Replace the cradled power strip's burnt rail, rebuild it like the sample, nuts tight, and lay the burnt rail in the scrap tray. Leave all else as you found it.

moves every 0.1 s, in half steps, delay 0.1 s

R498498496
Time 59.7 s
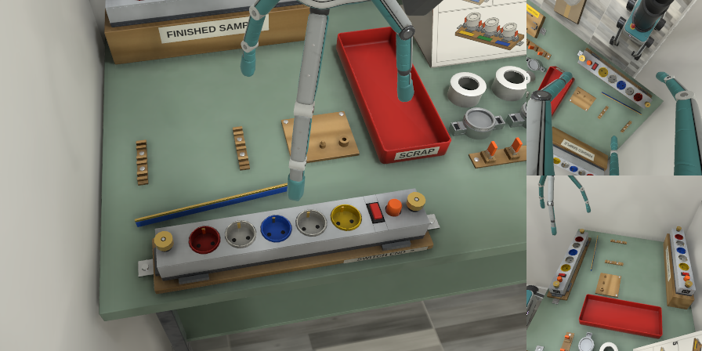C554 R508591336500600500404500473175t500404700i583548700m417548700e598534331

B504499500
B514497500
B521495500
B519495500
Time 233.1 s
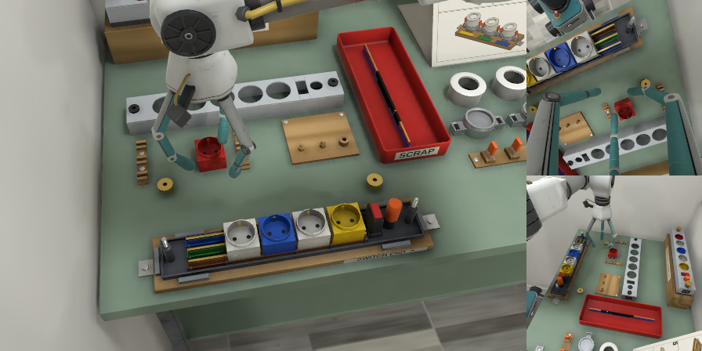C554 R476640363500600499426501567059t500464699i531518699m469518699e565555346

R482520547
R491508523
hold
hold
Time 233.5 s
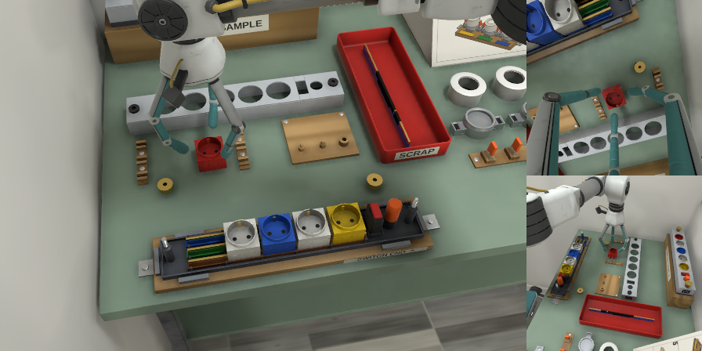C554 R472645374501600500423501564059t500464699i531518699m469518699e560561347

hold
R500516496500496500500t500498500i502501500m499500500
R500532496e498516502
R500540496500496500500
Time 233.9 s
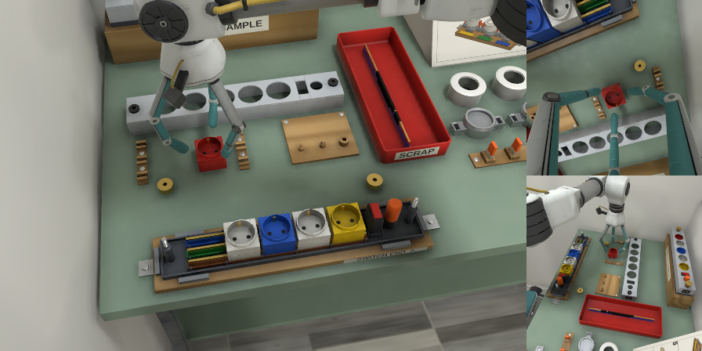C554 R472647374501600500422500563061t500463699i532519699m468518699e560562347

R498530498
R498518498
hold
hold
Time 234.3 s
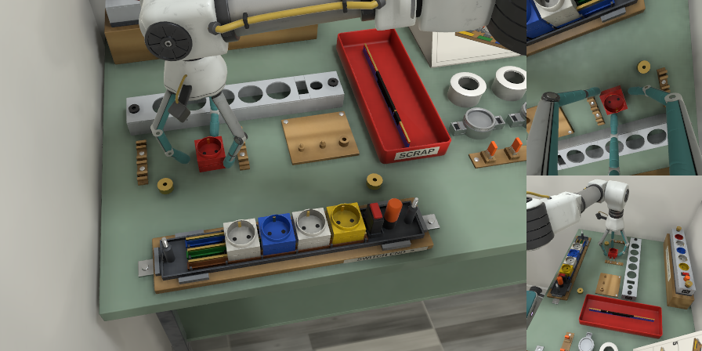C554 R472652374500600500422500562062t500462699i532519699m468518699e559564347

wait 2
R500498496500498500500t500505500i496497500m505497500
Rt500510500i491495500m510495500
Rt500511500i490494500m509495500
R498496498t500502500i497498499m504498499
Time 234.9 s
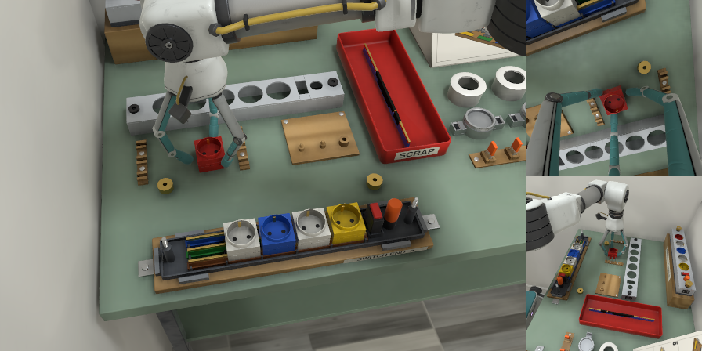C554 R472652374500600500421500561048t500469699i525514699m474517700e559564347

R498488498500502500500t500506498i493496497m510491496
R500480494t500512496i485492495m518486493
R501468474t500515496i484491495m518486494
R501460448
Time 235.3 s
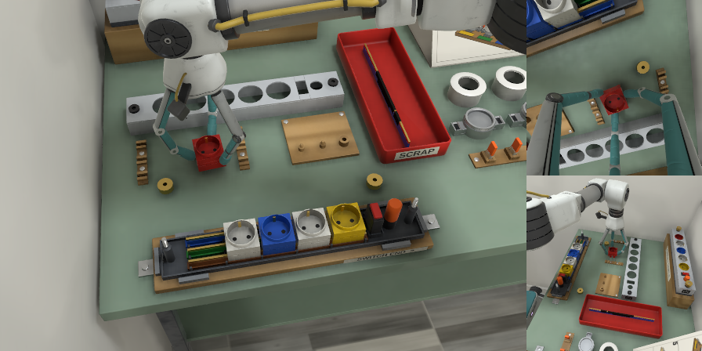C554 R472650374500600500422500562044t500470698i522512698m476516699e559564347

R504446416i486493496m517486494e520458495
R504436394500502500500m516485494e522444491
R504428380
R503430374
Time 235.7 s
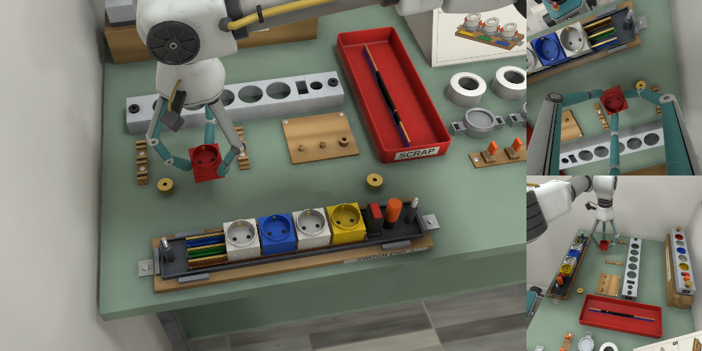C554 R473641360500600500422500562044t500470698i522512698m475516699e563557346

R505442374500502500500
R505458376
R504490390e497476490
R501516412498502498500
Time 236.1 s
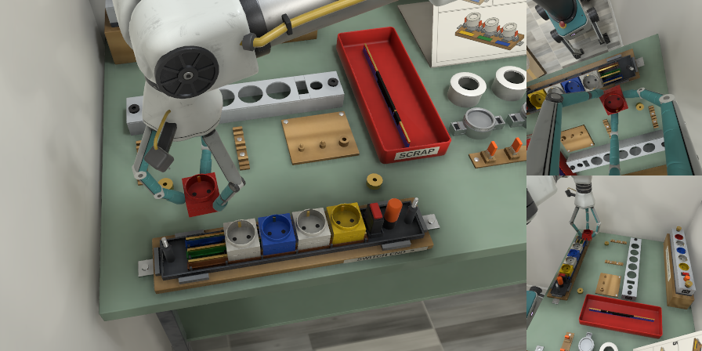C554 R474632339499600501423499563044t500470698i522512698m475515699e565548344

R501524444i487493496m516484494
hold
R499504490
hold
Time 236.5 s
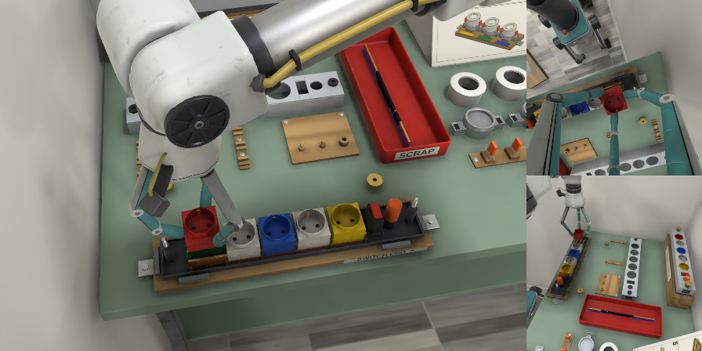C554 R474635330500600500423500564044t500469698i521512698m475515699e563547343

hold
hold
R500516498500504500500
R500534500500510500500i488493497m516483494
R500548500
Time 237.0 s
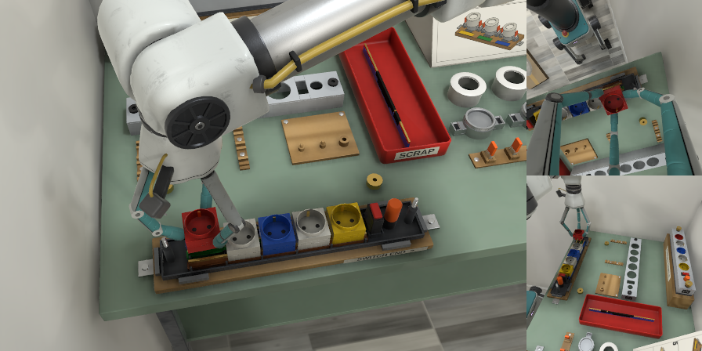C554 R474637330500600500424500565044t500469698i521512698m475515699e563548344

R498550498
R498544498
R500532496
R500518498
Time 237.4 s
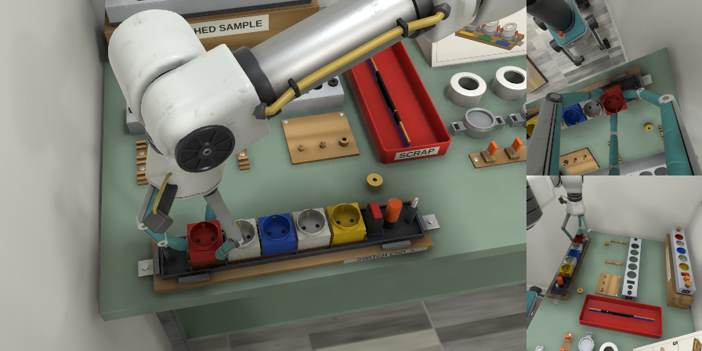C554 R474644330500600500426501567044t500469698i521512698m474514699e562552345

hold
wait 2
Rt500508498i495496498m508492497
R498500498500498500500t500501500i500500501m500500501
Rt500499500i501501500m499500500
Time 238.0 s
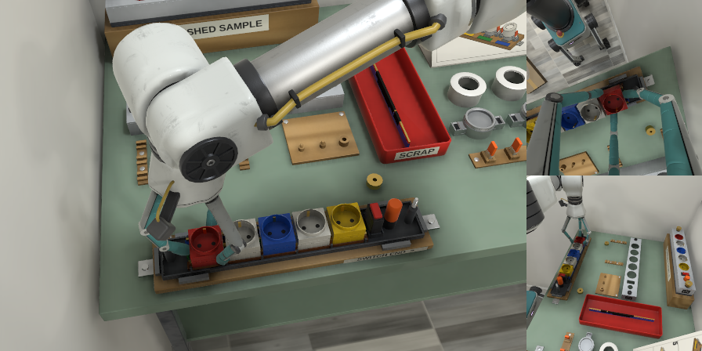C554 R474647330500600500426500567044t500469698i521512698m474514699e562553345

R498500498502500500500t500499500i501501500m499500500
R498500498502504500500t500498500i502501500m498500500
Rt500498500i502501500m498501500
R500496498t500495500i507504500m495503500
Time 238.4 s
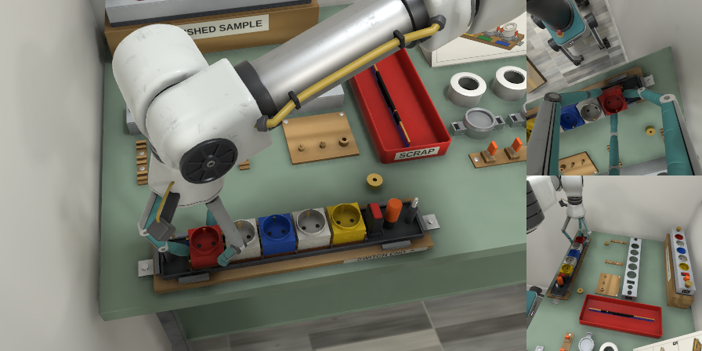C554 R474647330500600500426500567049t500466699i523513698m472515699e562553345

R500492498500498500500t500496501i509506501m496503500
R500480498t500498501i509506501e504490498
R498466496i506505501e502482494
R498442496t500501500i502502500e506472492
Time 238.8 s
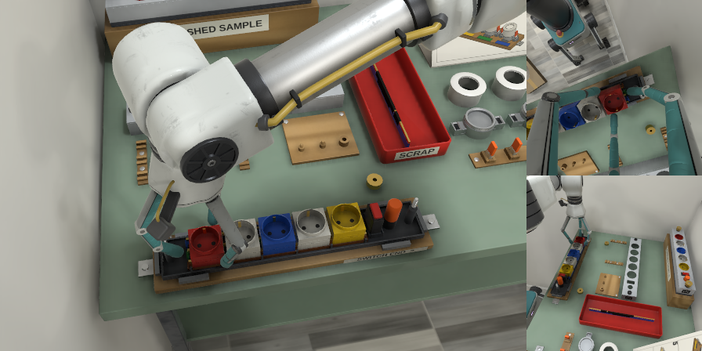C554 R474646330500600500426500567062t500462699i532518699m468518699e562552345

R498428500500502500500i499500500e511464487
R501436522500506500500e514474493
R505454548500512500500
R510478578500520500500
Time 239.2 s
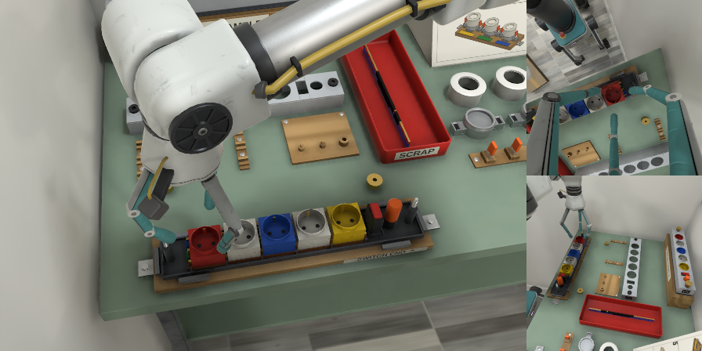C554 R474636331500600500427500568063t500463699i533519699m468518699e564547343

R512492604500526500500
R514502615500530500500
R514506621500532500500e509522510
R516506621502532500500e502520508
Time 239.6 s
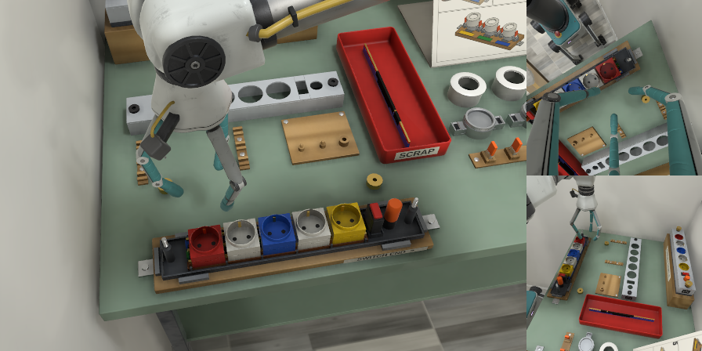C554 R476633347500600500436500577062t500463699i533519699m468518699e567548345

R514506621502532500500e494520506
R514506621502532500500e490524507
R515506623502532500500e482524505
R514506621502532500500
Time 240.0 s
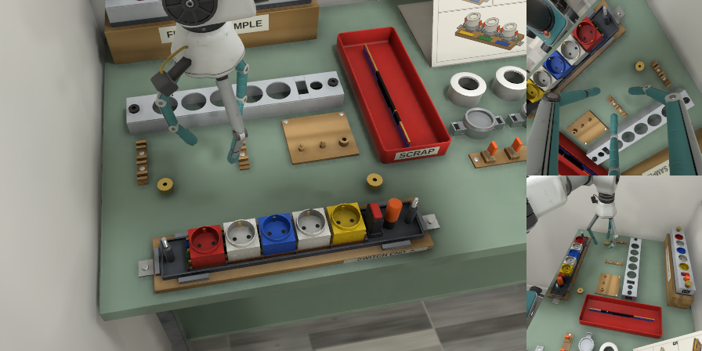C554 R479635368500600500452500588062t500463699i533519699m468518699e568551346

R514506621502532500500
R514508621502530500500
R514512619502530500500
R514514603502526500500
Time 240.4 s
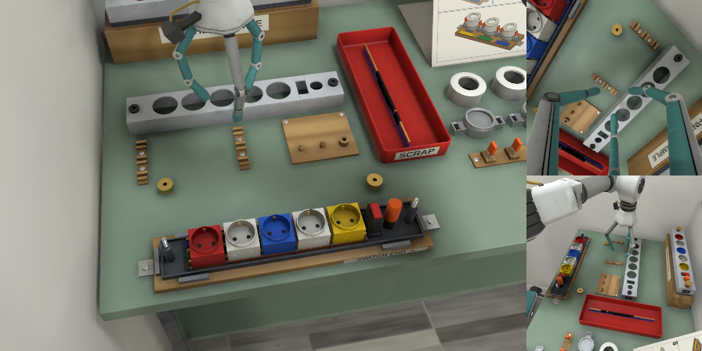C554 R482637392500600499472501596062t500463699i533519699m468518699e561559346

R510516582502522500500e441536491
R507510550502514500500
hold
hold
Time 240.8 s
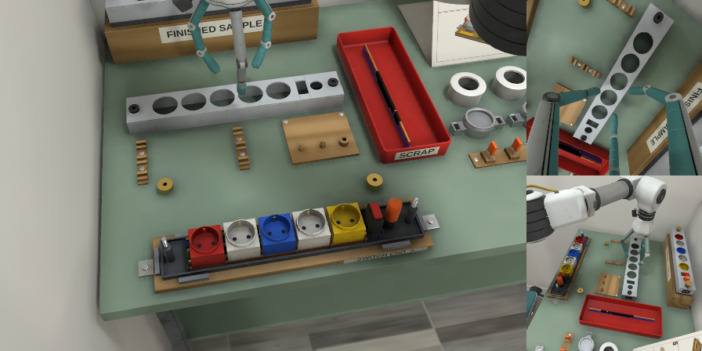C554 R484639406500600499483501599062t500463699i533519699m468518699e553563345

hold
hold
hold
R500506496t500494500i505502500m495503500
R500514496t500488500i510505500m490506500
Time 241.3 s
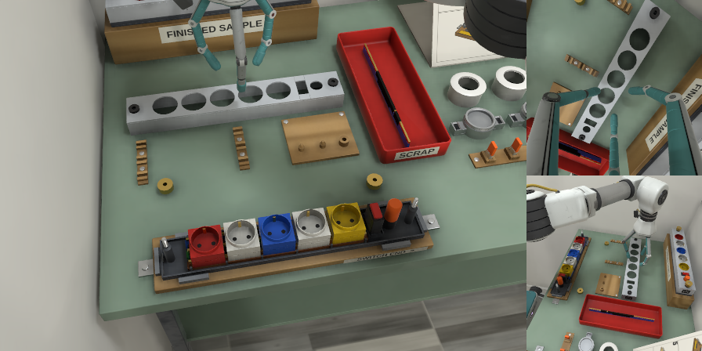C554 R484639406500600500484500599062t500463699i533519699m468518699e554563345

R500520496t500484500i514508500m486508500
R500522496t500485500i513508500m486508500
R500520496
R500522496
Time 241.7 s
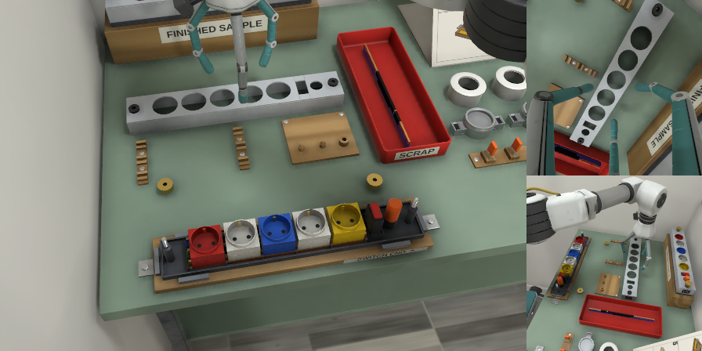C554 R484642406500600500484500599095t500446699i547527699m454526699e554564346

R500532498
R500540498
R500540496
R500528496
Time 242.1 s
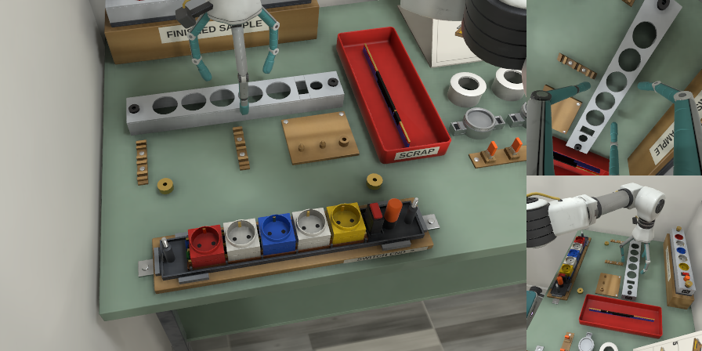C554 R484648406500600500484500599104t500442699i550529699m449529699e554567346

R500516496
hold
hold
hold
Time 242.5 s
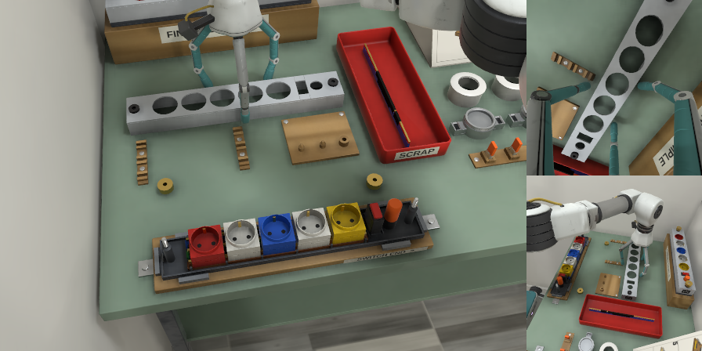C554 R484652406500600500484500599104t500442699i550529699m449529699e554569347

hold
Rt500506500i495497500m505497500
R500496498t500511500i490494500m510494500
Rt500512500i489494500m511494500
Rt500512500i490494500m511494500
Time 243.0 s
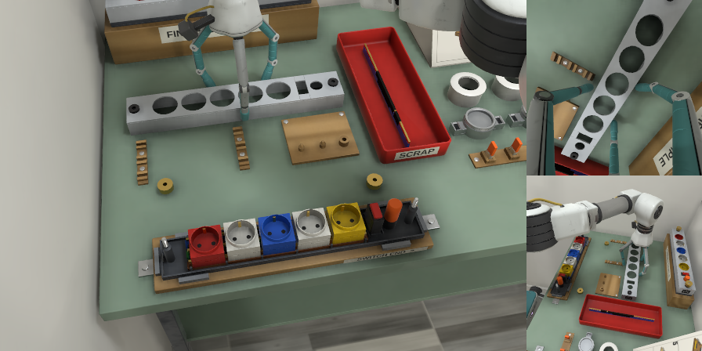C554 R484652406500600500484500599087t500450699i543525699m456525699e554570347

R498496496t500505500
R498494496t500512498i485491498m515491498
R498484496t500520496i476485495m523485495
R500468496t500522495i477484494m522485494e492486496
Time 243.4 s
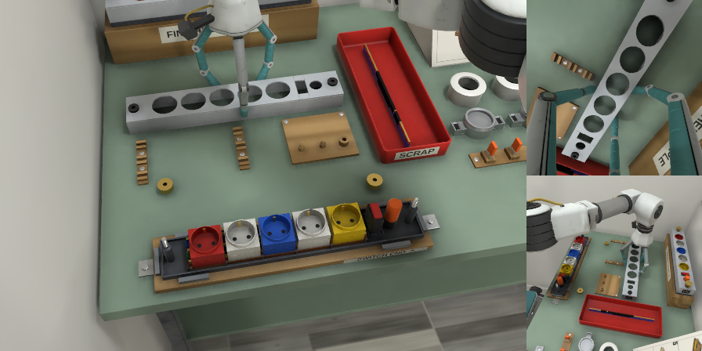C554 R484652406500600500484500599070t500455699i533522699m467522699e554569346

R500442496t500528495i481482495m519482495e492470492
R502422492t500521497i493484497m506486498
R506410472t500516499i500486499m499488500
R515412447t500513499i504489500m495491500
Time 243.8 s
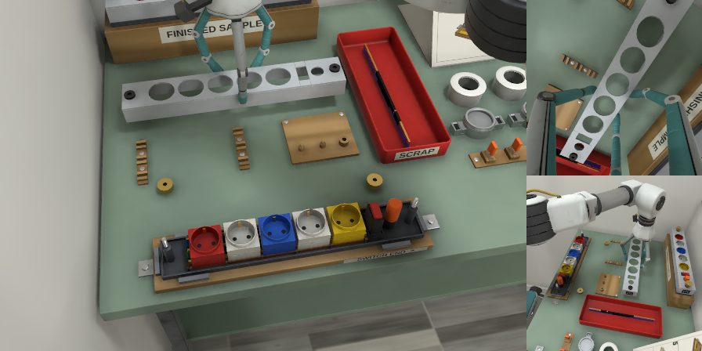C554 R484642406500600500484500599062t500456699i527521698m473521698e554565346

R527436414t500511499i505493500m495494500
R536460390t500511499i504494500m495495500e598446505
R539480376t500513499i503492500m496493500e596450501
R541486370t500516498i500488499m498490499
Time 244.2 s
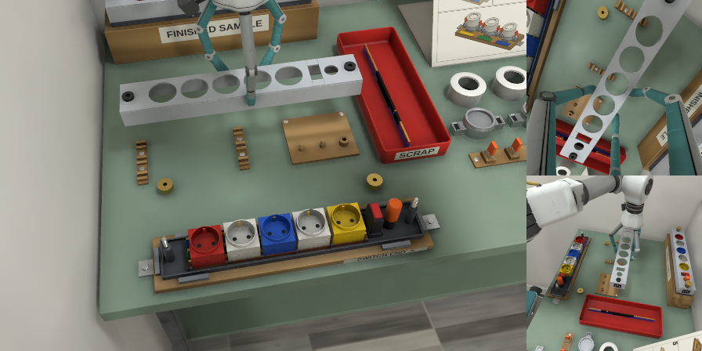C554 R489632389500600501484499599065t500454699i529520699m471520698e572552346

R541490368t500517498i500487499m499488499
R541488368i500488499m499489499
R541488370e565470489
R541490370498498498500i501489499m498490500e559468485
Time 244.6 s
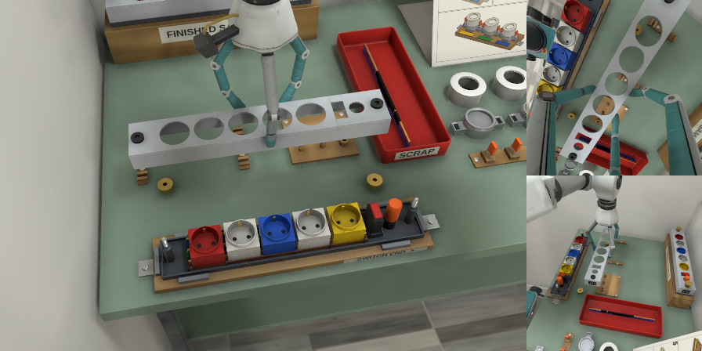C554 R495631370500600501484499599064t500454699i529520699m471519698e582547345

R541490370e553468483
R539492372t500516498i501490499m498491500e545476486
R534502388e538486490
R527516408t500515498i502491499m498492499e528494495
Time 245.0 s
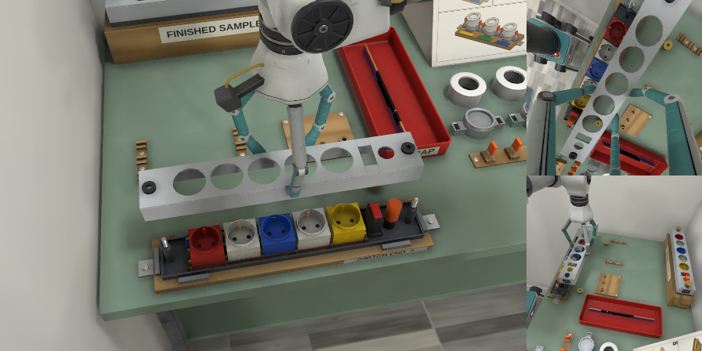C554 R503630348500600501483499599064t500454699i529520699m471519699e592541343

R517532443t500514499m497493500e514506501
R506542472i502492500
R501540490t500515498i501490499m498491499
R498530496t500516498
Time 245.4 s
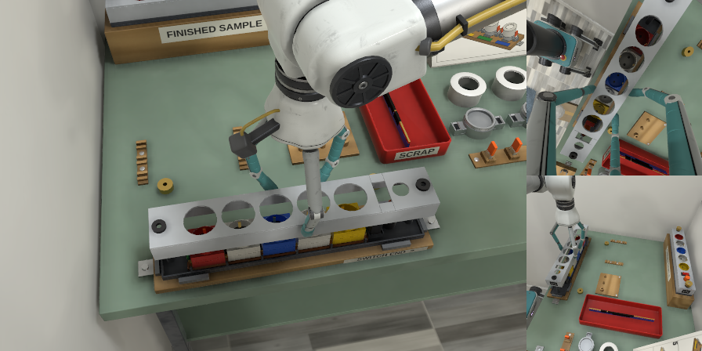C554 R505635339500600500483500599065t500454700i529520699m471519699e594541342

R498516498
hold
Rt500517497i500489499m499490499
Rt500518497i500488499m499489499
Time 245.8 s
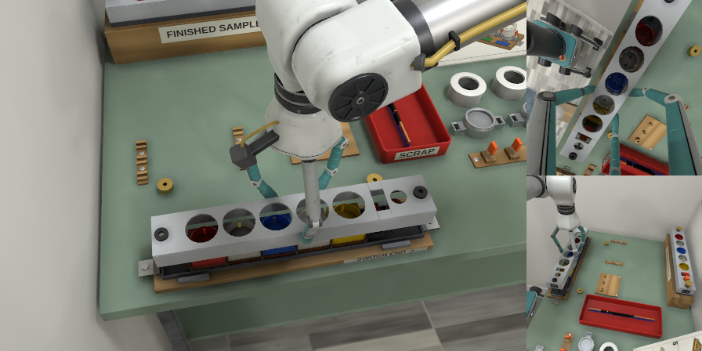C554 R505638339500600500483500599064t500454700i529520699m471519698e594543343

hold
Rt500518498
R500498498500500502500
R500498500500498504500
R500500502
R500504502
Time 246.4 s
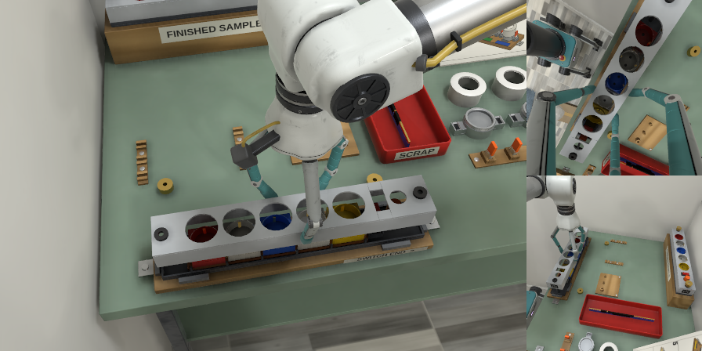C554 R505639339500600500483500598064t500454699i529520699m471519698e595543343

R500508500500500502500
R500512498
R500516498
R498518498
